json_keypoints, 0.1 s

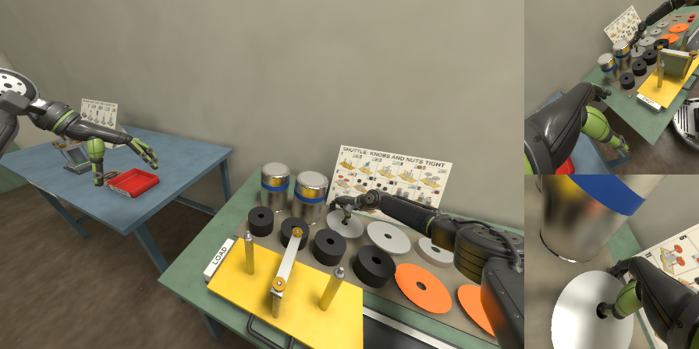R 657 -343 16, 4 2 -100, 94 34 4, 55, tips 15 12 124, 24 82 125, 6 81 125, -10 40 62, -21 40 56. L 474 336 374, -19 -15 -97, -64 77 0, 96, tips 15 12 123, 21 -106 124, 4 -106 125, -13 -107 122, -28 -104 102. Base. Head 0 34. Camera 112 1 618, 82 0 -57, 0 -100 0
{"right": {"points": [652.0, -345.0, 135.9, 621.5, -355.7, 14.4, 691.8, -330.2, 17.6], "thumb": [15.1, 11.9, 124.4], "index": [23.7, 82.3, 125.3], "middle": [5.6, 81.3, 125.1], "ring": [-9.9, 40.2, 62.3], "little": [-21.0, 40.1, 56.1]}, "left": {"points": [496.7, 353.8, 490.3, 437.1, 380.3, 374.0, 511.4, 291.2, 373.5], "thumb": [15.0, 12.0, 123.1], "index": [21.1, -105.7, 124.2], "middle": [4.0, -106.2, 125.3], "ring": [-12.6, -106.9, 121.5], "little": [-28.1, -104.4, 102.2]}, "base": [0.0, 0.0, 0.000], "head": [0.001, 0.600]}

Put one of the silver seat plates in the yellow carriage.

{"right": {"points": [652.2, -344.8, 136.0, 629.0, -352.9, 14.8, 685.4, -332.5, 17.5], "thumb": [18.1, 50.1, 114.4], "index": [21.9, 61.5, 122.3], "middle": [5.4, 62.5, 120.2], "ring": [-9.9, 40.2, 58.9], "little": [-21.0, 40.0, 54.3]}, "left": {"points": [497.0, 353.9, 490.1, 437.5, 380.4, 373.8, 511.8, 291.3, 373.3]}, "base": [0.1, 0.1, 0.001], "head": [0.003, 0.600]}
